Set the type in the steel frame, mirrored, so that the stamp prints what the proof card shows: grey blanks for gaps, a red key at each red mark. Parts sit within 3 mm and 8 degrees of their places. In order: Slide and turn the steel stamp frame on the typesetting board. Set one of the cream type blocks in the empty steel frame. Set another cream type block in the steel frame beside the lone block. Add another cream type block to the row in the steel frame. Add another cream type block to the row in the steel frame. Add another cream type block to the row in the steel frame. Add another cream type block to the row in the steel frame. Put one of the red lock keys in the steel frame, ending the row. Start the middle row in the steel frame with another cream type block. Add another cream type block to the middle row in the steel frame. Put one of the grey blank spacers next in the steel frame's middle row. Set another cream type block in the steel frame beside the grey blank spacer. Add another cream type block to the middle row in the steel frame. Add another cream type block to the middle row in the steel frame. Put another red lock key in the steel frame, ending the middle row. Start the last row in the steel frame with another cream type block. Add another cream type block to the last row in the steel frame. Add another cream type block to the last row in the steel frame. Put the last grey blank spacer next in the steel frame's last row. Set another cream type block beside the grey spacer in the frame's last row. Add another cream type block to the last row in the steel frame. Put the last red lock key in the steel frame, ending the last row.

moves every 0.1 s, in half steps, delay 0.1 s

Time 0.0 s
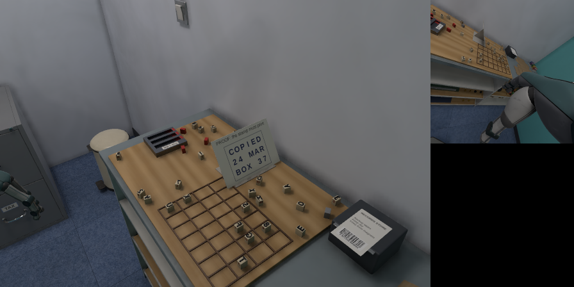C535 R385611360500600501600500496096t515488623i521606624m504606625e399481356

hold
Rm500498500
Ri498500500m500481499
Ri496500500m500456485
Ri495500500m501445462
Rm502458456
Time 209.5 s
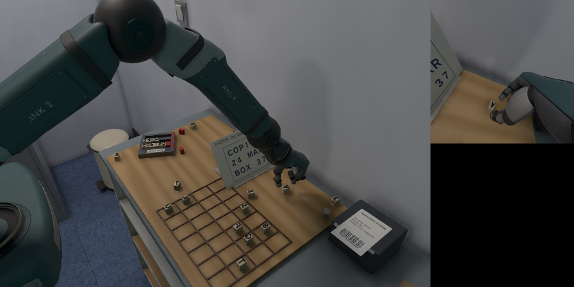C535 R539646408488599511596509526018t515524625i515569626m507544574e466526364

R500500500500500500500
hold
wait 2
R501512506498496499500
R503522511498494499500
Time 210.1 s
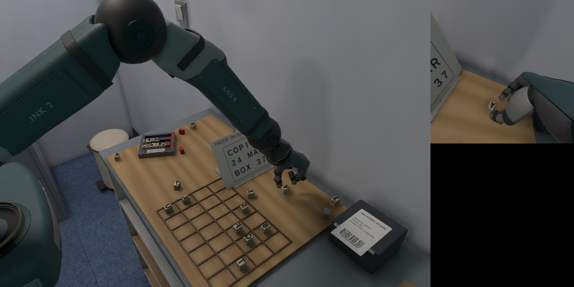C535 R539647408488599510596509527018t515524625i515569626m507544574e466527365

R502528508
R501526503
R500516500500500500500
hold
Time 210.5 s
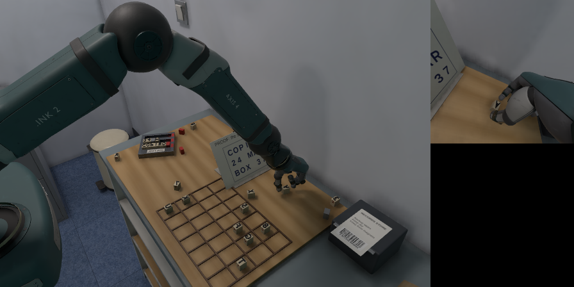C535 R540652409488599510595509529018t515524625i515569626m507544574e468531366

hold
hold
Rt500506500i500493500
hold
Rt500506499i500493499
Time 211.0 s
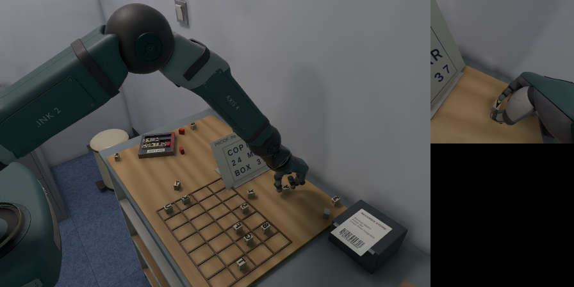C535 R539652409488599510595509529011t515528625i515564626m507544574e468531366

Rt500506499i500493499
Rt500501500i500497500
Rt500502499i500497499
Rm500499499
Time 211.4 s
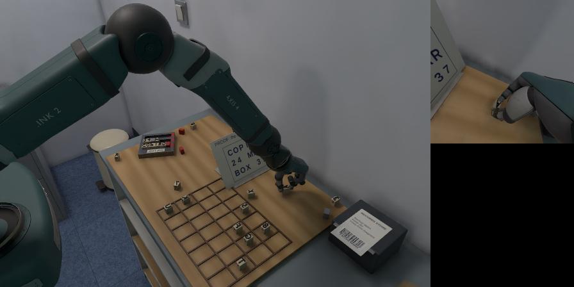C535 R540652409488599510595509529009t515529625i515562626m507544574e468531366

Rm500499498
hold
hold
R500500500494488499500
R500500500484474495500
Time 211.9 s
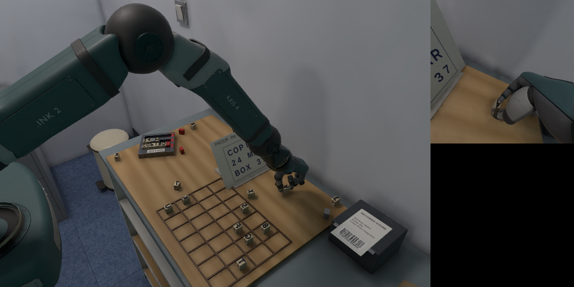C535 R539652409488599509595509529008t515529624i515562625m507543572e468531366

R500500500476458490500
R501500498470444484500
R501502498467436477500
R498502499468434473500
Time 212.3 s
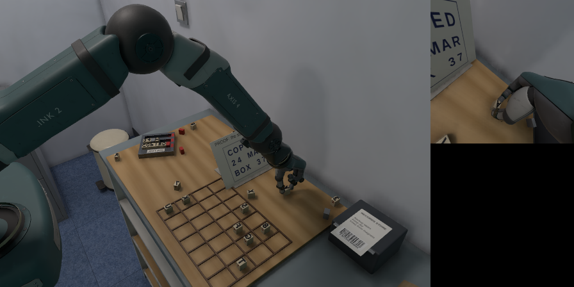C535 R540652408498599488581508557008t515529624i515562625m507543572e468532367

R498502499471440470500
R498502499476450473500
R499502497483466478500
R499502497489478484500
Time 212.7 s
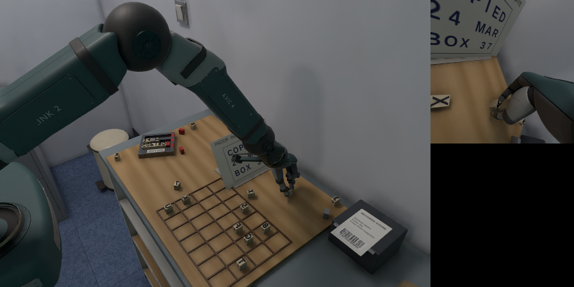C535 R541652407525593474554509583008t515529624i515562625m507543572e467531368

R498498499495486490500
R497490501497490493500
R489474498
R473458495500498500500
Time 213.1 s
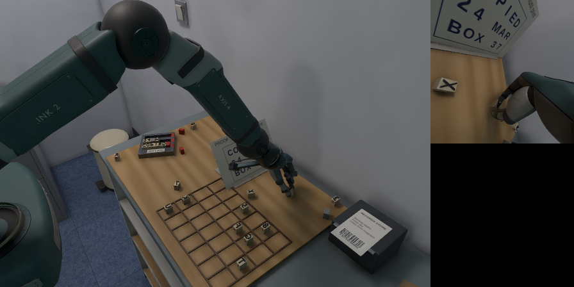C535 R541651407534590473547509588008t515529624i515562625m507543572e465528368

R435456490501498503500
R397466487500496504500
R376478486500492504500
R369482487500492504500
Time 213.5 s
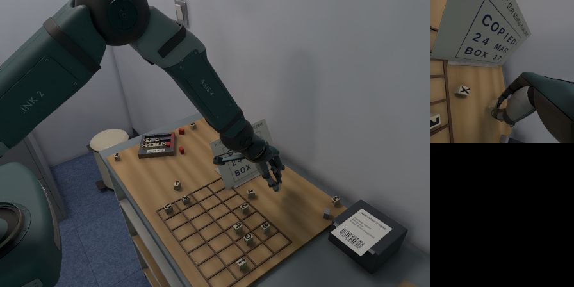C535 R522643405534591475543509590008t515529624i515562625m507543572e456515367

R368486485500492507500
R365486486500490507500
R365486486500490507500
R366488487500488507500
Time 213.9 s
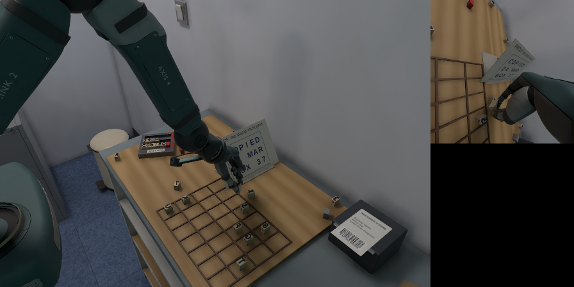C535 R494639402532592477537510593008t515529624i515562625m507543572e445504366

R366490487499486509500
R363490492499484509500
R365492508498480511500
R372494528498476511500
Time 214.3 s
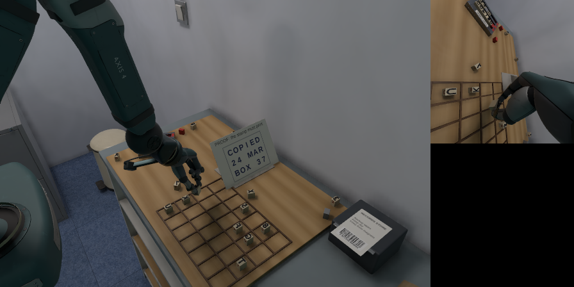C535 R467637401530593480525512596008t515529624i515562625m507543572e433498367

R395500566498474511500
R423504600498476511500
R448510625496478510500
R463510638496482510500
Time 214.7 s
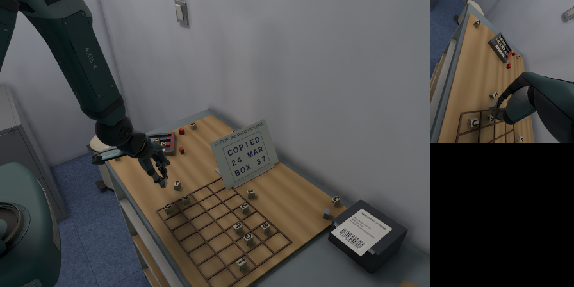C535 R452637414528595483509515598008t515529624i515562625m507543572e425498375

R473510641497486508500
R476510641499488506500
R477510639500488504500
R478510637500490504500
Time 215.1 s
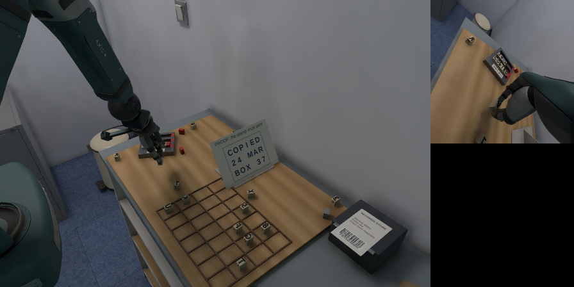C535 R447640442525595483499518598008t515529624i515562625m507543572e422507387

R481510632500492504500
R485510623499492502500
R488508601499494502500
R491508579
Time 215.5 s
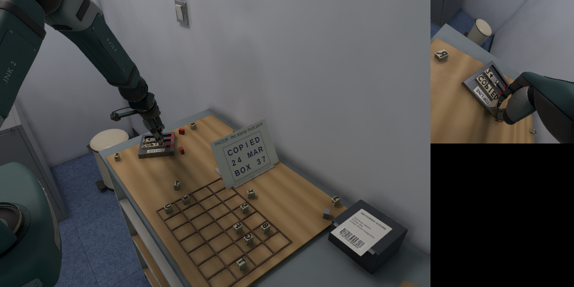C535 R444642468524596483492520598008t515529624i515562625m507543572e420518397

R495506549
R499506528
R501506510
R502504504
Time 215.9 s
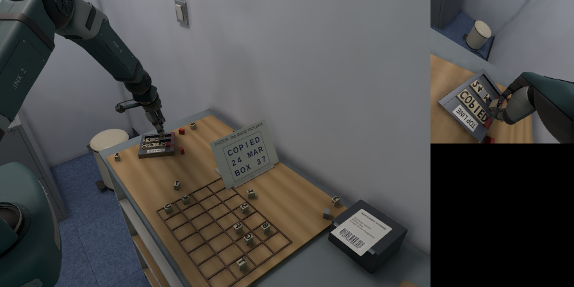C535 R443643478523596483491519598008t515529624i515562625m507543572e420523400

hold
R500500500
hold
hold
R497506501499504502500
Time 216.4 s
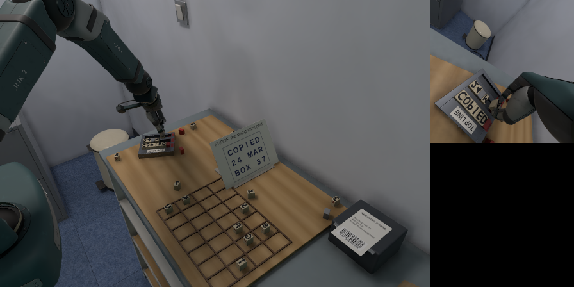C535 R443644478523596483491519598008t515529624i515562625m507543572e420523401

R496512502497506505500
R494516501495506504500
R494514501496502502500
R496510500
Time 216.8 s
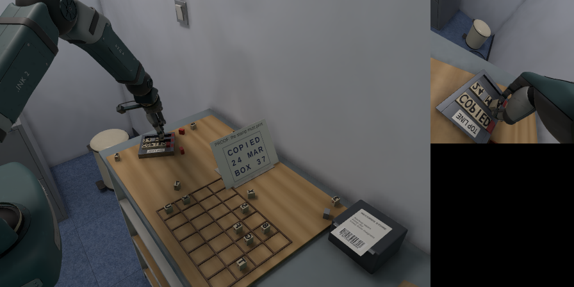C535 R442647478520596480494522597008t515529624i515562625m507543572e420525402

R497506501499500502500
R498504503
R498502503502500501500
R498502499508500498500
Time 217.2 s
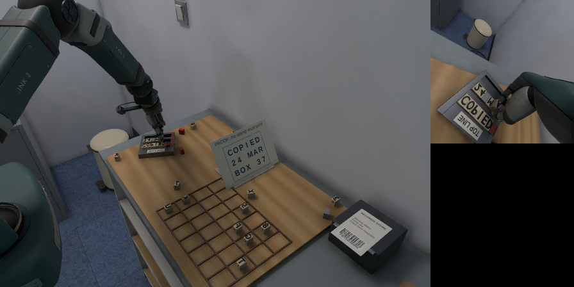C535 R442648479520596480494522597008t515529624i515561625m507543572e420526403

R497502493518500495500
R496504491523500493500
R496504491526500493500
R497502493
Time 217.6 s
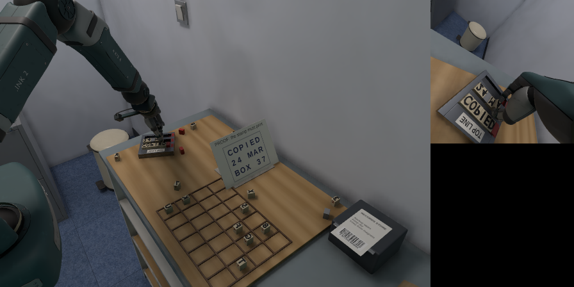C535 R441648478524597494495507600008t515529624i515561625m507543572e419524401

R499500497507500497500
hold
R500500500500500500500
Rt500502500i500499500
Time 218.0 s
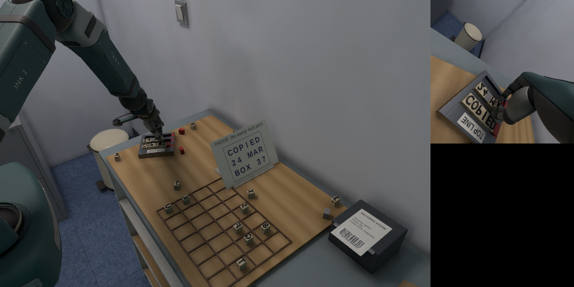C535 R441648477525597497494504600008t515529624i515561625m507543572e419523401

Rt500501500
Rt500499500i500501500
Rt500497500i500503500
Rt500497500
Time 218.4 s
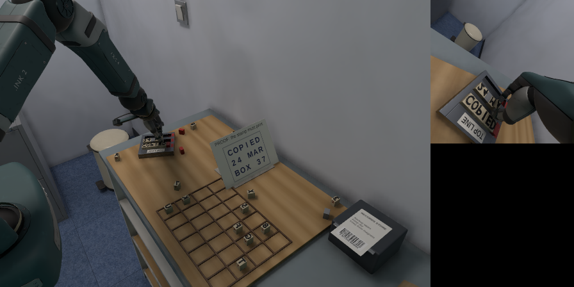C535 R441648478525597497495504600011t515528624i515563625m507543572e419523401

hold
Rt500498500
Rt500497500i500501500
hold
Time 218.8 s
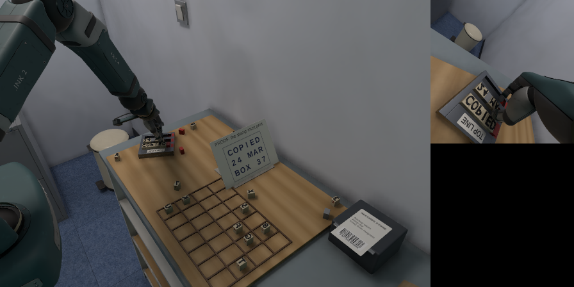C535 R441648478525597497494505600012t515527624i515565625m507543572e419523401

hold
Rt501497500
hold
Rt501496501
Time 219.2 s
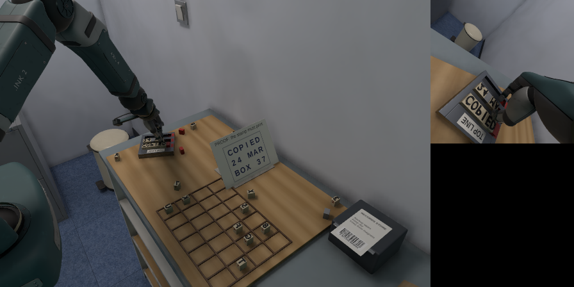C535 R441648478525597497494505600013t515527623i515565625m507543572e419523401

hold
R499498497t501494501i500502500
R499488497498504503500t500494501
R499478497496512510500t500493501
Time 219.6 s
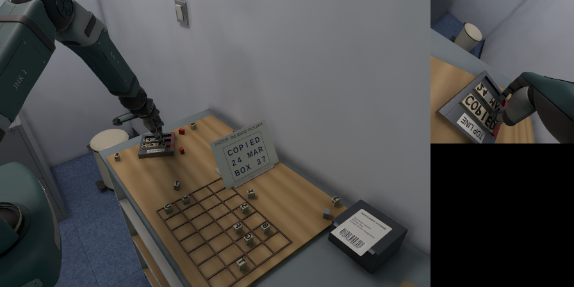C535 R441647477524597496495505600014t515525624i516566625m507543572e419523401

R490476496495530523500
R480480494489548536500t500501500i500501500m500500501
R472488492483566546500t500504500i500502500
R471492489481580549500m500500502
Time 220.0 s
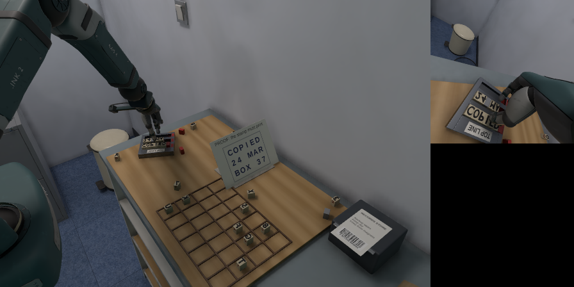C535 R435643475492598484531518593018t515523625i516568625m507543573e418520399

R472496487479588548500
R474498486476590542500m499500501
R475500484474592538500
R474500481473596532500
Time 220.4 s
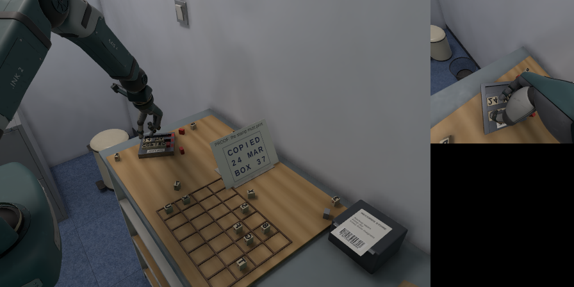C535 R428643472453587487571546552017t515524625i516569626m506543574e418521400

R472502480470596526500
R471500479467596519500
R469502478465598514500
R467500477464598505500
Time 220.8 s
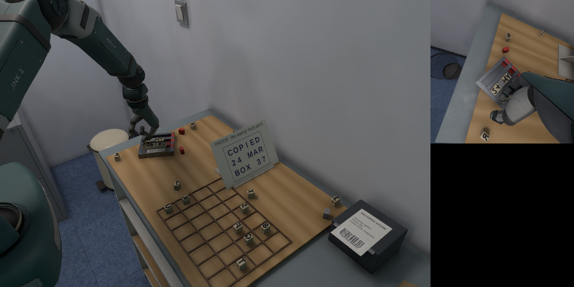C535 R422643469440580504579560493017t515524625i516569626m506543574e416523402

R464500478462596497500
R462500478460596489500
R457502478460592482500
R456502477459588475500
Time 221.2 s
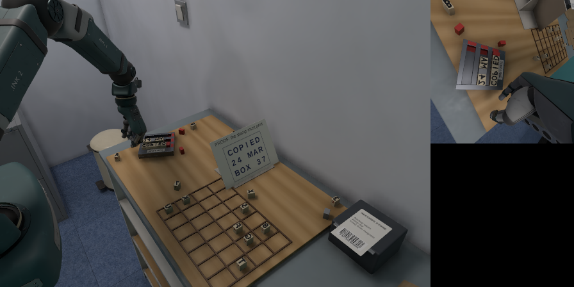C535 R414643464457588519550541424017t515524625i516569626m506543574e410527405

R458502481461576471500
R461504483465564469500
R467506484473550471500
R474508486482536477500
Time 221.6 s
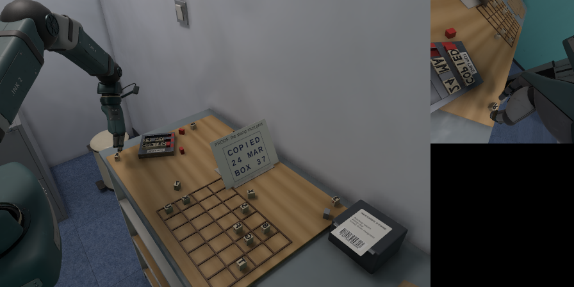C535 R407644461481597512521516403017t515524625i516569626m506543574e403535410

R483510489488522485500
R493510493494512491500
R499508497
R501504498
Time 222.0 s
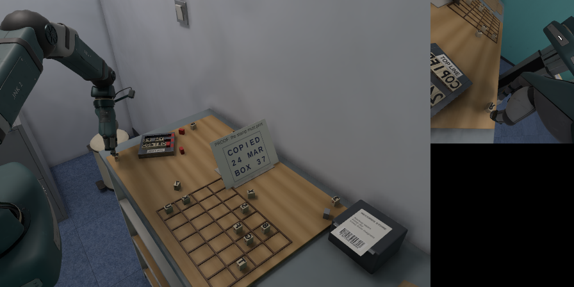C535 R405646459490599508511509401017t515524625i516569626m506543574e401539411

hold
hold
hold
R499512502500498500500
R498524503499498502500
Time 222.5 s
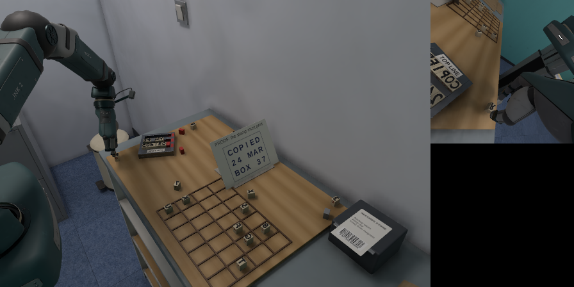C535 R405647459490599508511509401017t515524625i516569626m506543574e401539411

R498528503
R499526502
R500514500
R499506497
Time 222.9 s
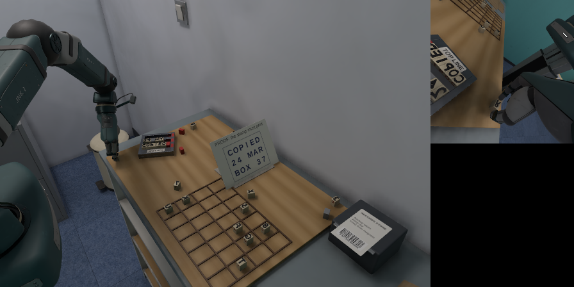C535 R405652460489599507512508401017t515524625i516569626m506543574e401544413

hold
hold
Rt500506500i499495500
hold
Rt500506500i500495500
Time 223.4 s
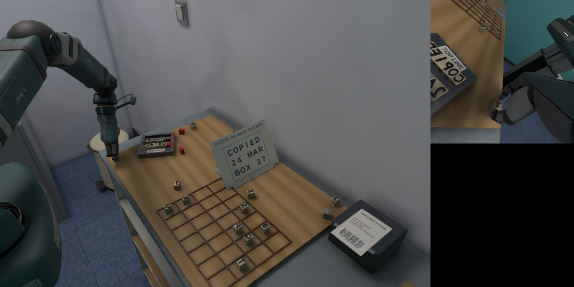C535 R405652459489599507512508401013t515527625i515567626m506543574e401544412

Rt500505500i501494500
Rt500505500i501494500
Rt500502499i500497499
Rt500502499m500500499
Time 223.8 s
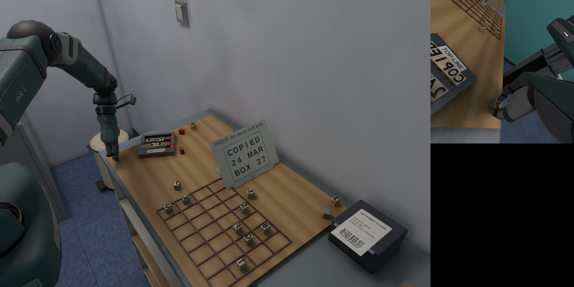C535 R405652459489599507512508401007t515531625i516563626m506543574e401544412

hold
Rm500500498
hold
hold
R500500500500490507500
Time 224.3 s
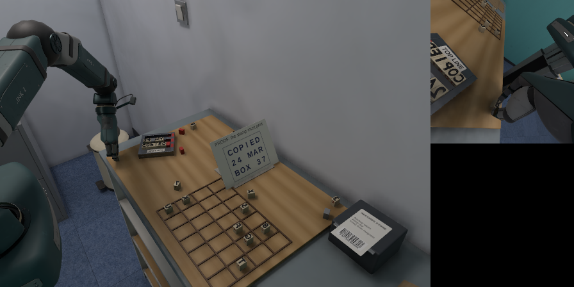C535 R405652459489599507512508401008t515531625i515563625m506543572e401544412

R500500500498478515500
R502502501493462526500
R501504503489452536500
R501504503486452538500
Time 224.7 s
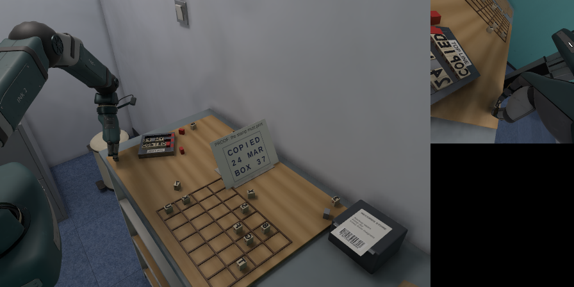C535 R404652459471596498534508406008t515531625i515563625m506543572e403547413

R501502503485460535500
R499502502487470525500
R499502502491482518500
R500494500495488511500
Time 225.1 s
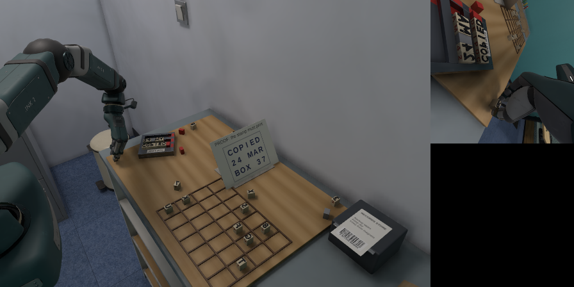C535 R403652459456588482552508415008t515531625i515563625m506543572e404556415

R504482500499490509500
R510470504511484516500
R516464508522472525500
R530466516535454538500
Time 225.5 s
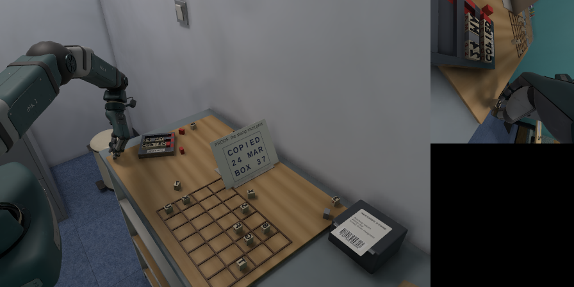C535 R404648460449584480559517421008t515531625i515563625m506543572e406549414

R543474525543438544500
R553482528549426542500
R554488531551418535500
R549492531551412527500
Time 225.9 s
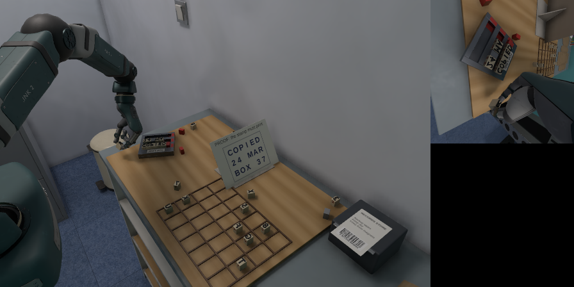C535 R413643465435573477575556465008t515531625i515563625m506543572e413537409

R546494529550410517500
R542494527549406509500
R542494524545406500500
R541496521543406492500
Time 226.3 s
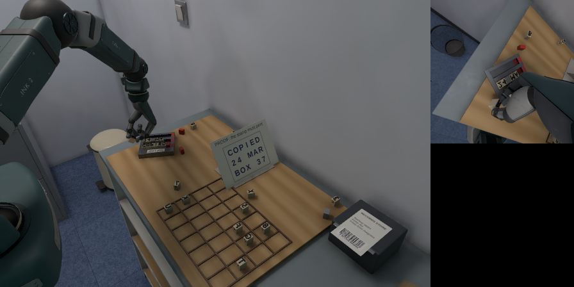C535 R423642470447576463567564536008t515531625i515563625m506543572e417530405

R542496519541406483500
R545496519539406475500
R544498516536410468500
R544500513530422467500
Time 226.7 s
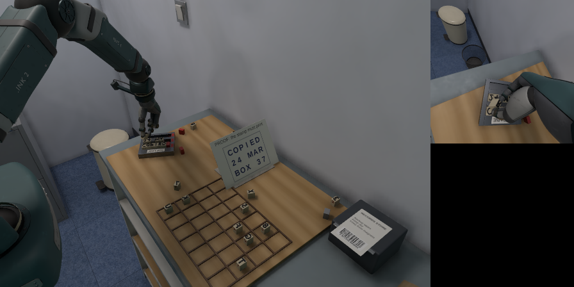C535 R435642475490593465525536590008t515531625i515563625m506543572e419524402

R543502510526436467500
R542504508518450471500
R537504504512464477500
R526506504508478484500
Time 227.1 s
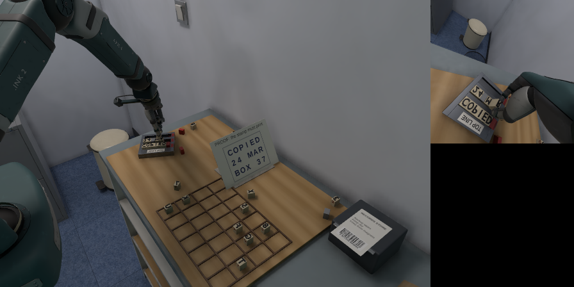C535 R444642477519596479497522598008t515531625i515563625m506543572e421522400

R516506505505490492500
R508504503502496497500
R504504500
hold
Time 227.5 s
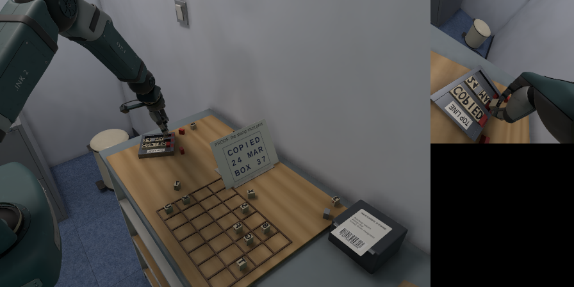C535 R447643478526595484490519598008t515531625i515563625m506543572e421523400

hold
hold
R500506500498504503500
R500512500495506504500
R497516501495504504500
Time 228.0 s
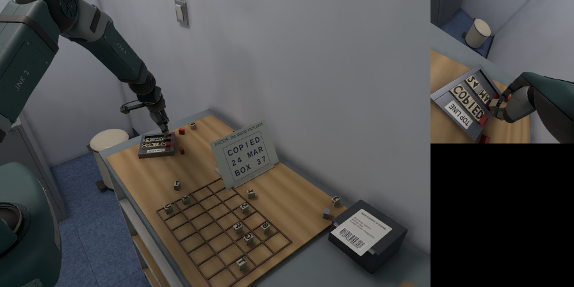C535 R447645478524595482492520598008t515531625i515563625m506543572e422525401

R494514501496500502500
R496510500
R497508501
R499504502499500502500
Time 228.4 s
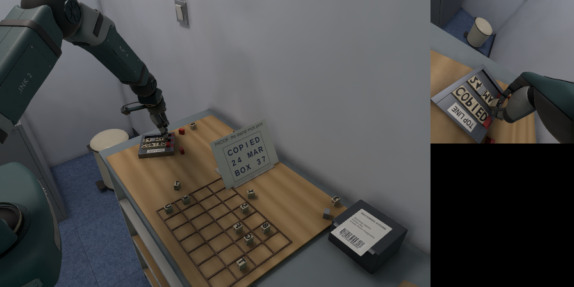C535 R446647478523595480492522597008t515531625i515563625m506543572e422527402

R498502503500500500500
R498502499508502498500
R497504493517502496500
R496504491525502494500
